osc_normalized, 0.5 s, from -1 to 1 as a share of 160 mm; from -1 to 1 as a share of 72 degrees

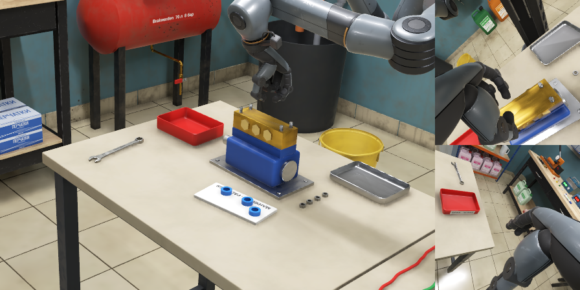R 480 -175 263, 0 0 -100, 100 0 0, 96, tips 17 -13 122, 29 106 123, 6 107 125, -18 107 121. L 531 220 184, 14 14 -98, 70 68 20, 10, tips 17 -28 107, 26 -64 109, 6 -43 74, -13 -40 67. Base. Camera 633 1745 787, 0 -90 -43, -100 -3 5

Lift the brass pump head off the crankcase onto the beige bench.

[0.000, 0.000, 0.000, 0.000, 0.000, 0.000, -1.00, 0.000, 0.000, 0.000, 0.000, 0.000, 0.000, 0.000, 0.000, 0.000, 0.000, 0.000, 0.000, 0.002, -0.003, -0.015, 0.002, 0.000, -0.004, 0.65, -0.001, 0.045, 0.054, 0.003, -0.069, 0.065, 0.000, -0.022, 0.087, 0.000, 0.006, 0.043, 0.000, 0.000, 0.000]
